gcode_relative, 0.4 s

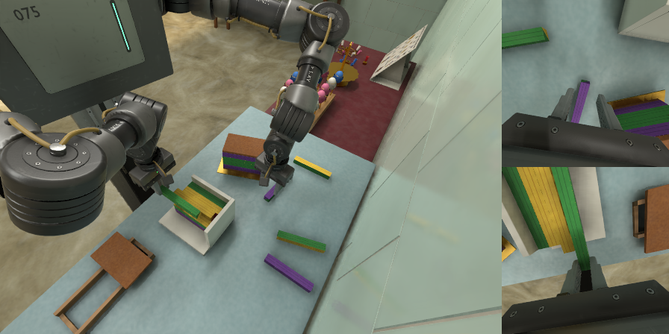R 264 -6 120, 0 0 -100, 22 -98 0, 18. L 462 261 85, 0 -2 -100, -99 -14 0, 43. Base. Camera 708 -108 741, -41 45 -79, 69 72 5

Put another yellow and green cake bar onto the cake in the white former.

T1 G91 G1 X0.0 Y0.0 Z0.0 A0.0 B0.0 C0.0 S15.6
T2 G91 G1 X-0.6 Y2.7 Z-9.6 A0.4 B0.0 C-0.6 S42.6
